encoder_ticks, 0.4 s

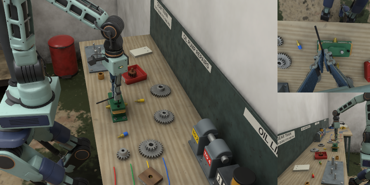R joints -101 -3 -119 118 -2 62 137, 372 -121 116, -1 1 -100, -43 90 1, 4. Torso joints 252. Base. Camera 387 -1051 814, 6 80 -60, 100 -8 0
903,2018,697,3386,2021,2749,3612,4,252,0,0,2048

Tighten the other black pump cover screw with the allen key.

901,2002,703,3370,1999,2757,3019,0,252,0,0,2048
